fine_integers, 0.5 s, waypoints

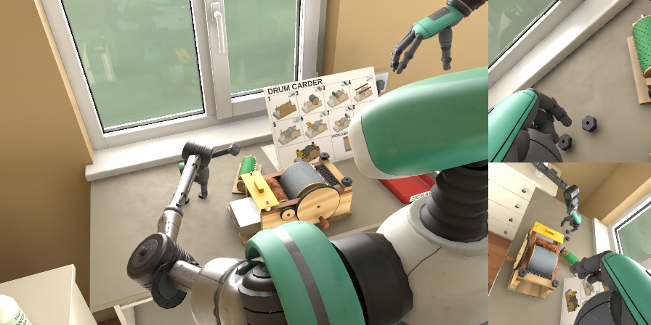R 477 -335 1280, -1 1 -100, 28 96 1, 96, tips 15 -12 123, 21 106 124, 4 106 125, -13 107 122, -28 104 102. L 656 214 934, 0 2 -100, -100 0 0, 35, tips 15 -12 124, 15 -81 125, 6 -43 74, -10 -40 66, -22 -39 60. Base. Camera -216 330 1655, 77 -23 -59, -32 -95 -5
47733,-33513,128035,-4446,-31011,-164,9600,1493,-1205,12306,2111,10566,12423,395,10634,12532,-1254,10670,12162,-2815,10437,10222,65601,21396,93363,-22093,22115,237,3500,1509,-1191,12381,1540,-8064,12501,613,-4319,7389,-1024,-4010,6583,-2168,-3877,5962,0,0,0

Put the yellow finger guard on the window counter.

47729,-33520,128039,-4447,-31019,-160,9600,1492,-1200,12307,2112,10562,12425,393,10631,12533,-1256,10666,12164,-2816,10434,10224,53837,7833,102105,-22141,22109,160,3513,1519,-1183,12381,1542,-8080,12502,613,-4319,7399,-1029,-4006,6575,-2121,-3928,5927,-1,1,2
